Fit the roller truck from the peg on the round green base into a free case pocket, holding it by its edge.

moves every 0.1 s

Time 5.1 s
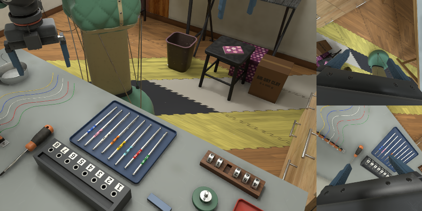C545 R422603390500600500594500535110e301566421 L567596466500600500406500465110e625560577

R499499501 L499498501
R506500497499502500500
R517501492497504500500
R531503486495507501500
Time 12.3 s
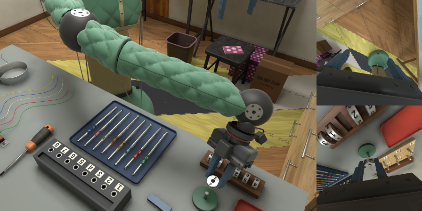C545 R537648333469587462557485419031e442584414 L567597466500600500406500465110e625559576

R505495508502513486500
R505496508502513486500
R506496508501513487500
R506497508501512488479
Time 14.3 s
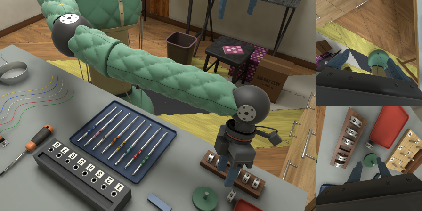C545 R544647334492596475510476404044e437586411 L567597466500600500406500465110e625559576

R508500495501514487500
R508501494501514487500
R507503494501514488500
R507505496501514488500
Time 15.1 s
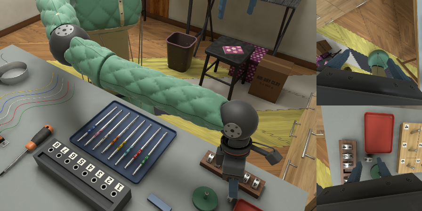C545 R551653330516596477462485409044e434594411 L567597466500600500406500465110e625559576

R501510499501514488500
R501509500501514488500
R500509500501514488500
R499509500501512490500
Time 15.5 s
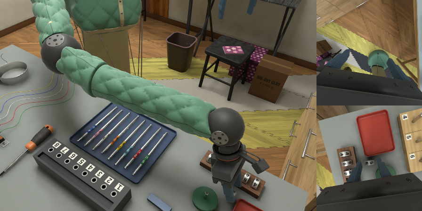C545 R552658329528593474442495419044e427600409 L567597466500600500406500465110e625559576

R499506501501509492500
R499503501500506494500
R499502501500504496500
hold
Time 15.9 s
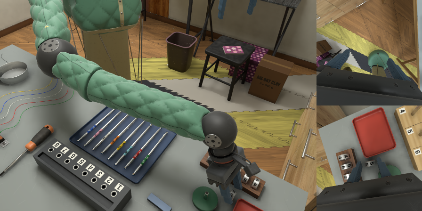C545 R552660329532591472435500424044e423603408 L567597466500600500406500465110e625559576

hold
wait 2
R498497501
R497496502
R497496502
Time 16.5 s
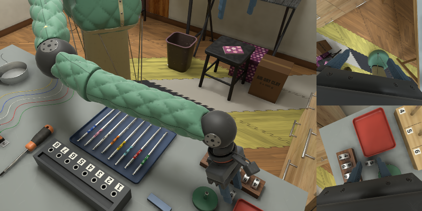C545 R552659329532591472435500424044e423603408 L567597466500600500406500465110e625559576

hold
hold
R499503500500499500500
R500507500500498500500
R499507500
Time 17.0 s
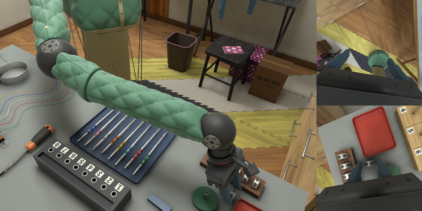C545 R552661329532591473436500423044e423604408 L567597466500600500406500465110e625559576

R499502501
hold
R499498502500500500477
hold
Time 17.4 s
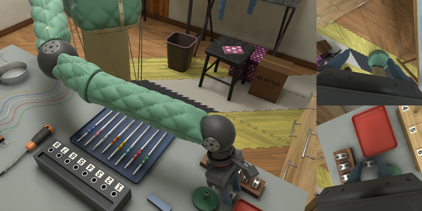C545 R552662329532591473437500423044e423605408 L567597466500600500406500465110e625559576

hold
hold
R499498501500500499490
R499496501500500499490
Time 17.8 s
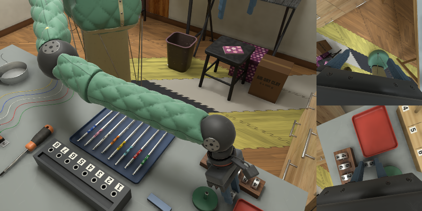C545 R552662329533591473437500423031e423605408 L567597466500600500406500465110e625559576

R498492501
R498487501
R498483501
R498480501
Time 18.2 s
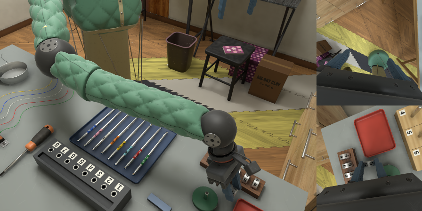C545 R552657329533590473437500423031e423603407 L567597466500600500406500465110e625559576

R498480500
R499483500
R499487501
R499492501
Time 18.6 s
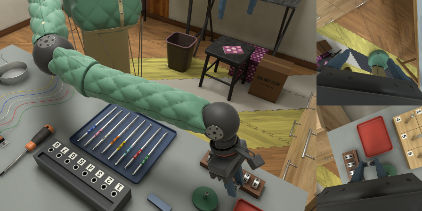C545 R552652329533590473437500423031e422600407 L567597466500600500406500465110e625559576

R498496501
hold
hold
R499493510503499504500
